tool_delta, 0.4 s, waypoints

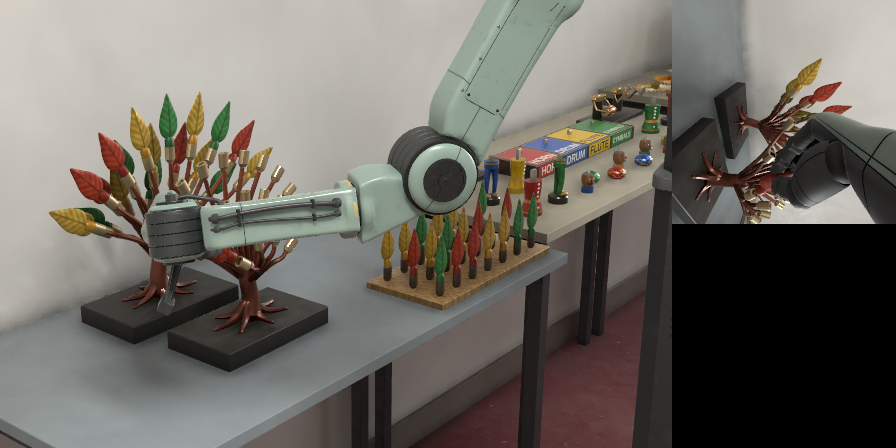R -195 573 1561, 49 48 73, -77 -17 62, 0, tips 20 45 148, 30 62 150, 8 64 150, -13 51 68. Camera 780, 0 33 94, 100 1 0

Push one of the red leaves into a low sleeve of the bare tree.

R502499511t502509497i499494498m500494497r500500500
